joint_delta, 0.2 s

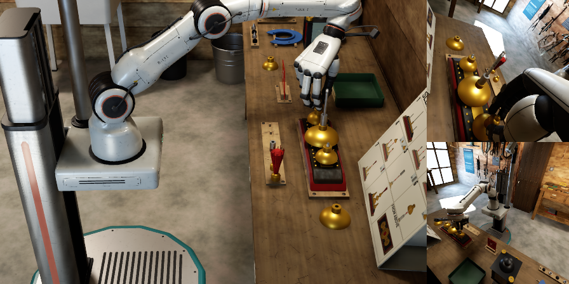R joints -15 49 48 -80 149 88, 671 77 133, 3 -1 -100, -71 -70 -2, 18, tips 22 47 176, 34 86 178, 9 87 177, -14 61 80, -31 59 72. Torso joints 440. Base. Camera 326 -1452 1040, 1 82 -57, 100 -2 -1

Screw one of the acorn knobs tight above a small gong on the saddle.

R495478538540434527502t500499500i500501500m500501500r500500500l501500501 B500500500
